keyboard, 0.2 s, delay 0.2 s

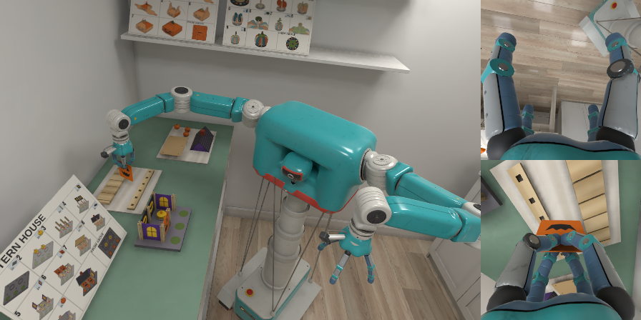R -407 781 1003, -1 100 3, -32 -3 95, 1, tips 0 -8 122, 8 0 122, 0 7 123, -6 0 123. L 352 669 504, 0 100 0, -76 0 64, 126, tips 0 73 123, 73 0 123, 0 -73 123, -73 0 123. Base. Camera 934, 6 58 82, 100 -10 0

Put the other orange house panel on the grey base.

R> d26 r12 s19 i1 e8 j1 x1
